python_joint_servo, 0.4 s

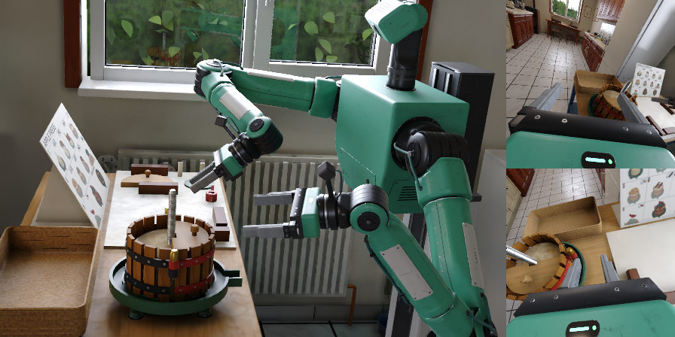R joints 96 16 -99 118 -136 100 111, 567 -5 217, 77 -12 -63, -17 -99 -1, 39. L joints 4 42 31 127 -105 64 -5, 539 417 313, 88 -42 -20, -41 -91 13, 110. Torso joints 588. Base. Camera 889 1539 801, -27 -91 -32, -96 26 7
right.servo_j([1.683, 0.285, -1.726, 2.068, -2.365, 1.740, 1.939])
right.gripper.move(0.039)
left.servo_j([0.072, 0.725, 0.542, 2.222, -1.829, 1.110, -0.082])
left.gripper.move(0.110)
torso.move(0.588)
base.move(0.000, 0.000, 0.000)

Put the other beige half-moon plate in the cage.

right.servo_j([1.690, 0.547, -1.777, 2.215, -2.402, 1.671, 1.910])
left.servo_j([0.068, 0.723, 0.542, 2.221, -1.830, 1.108, -0.085])
torso.move(0.589)
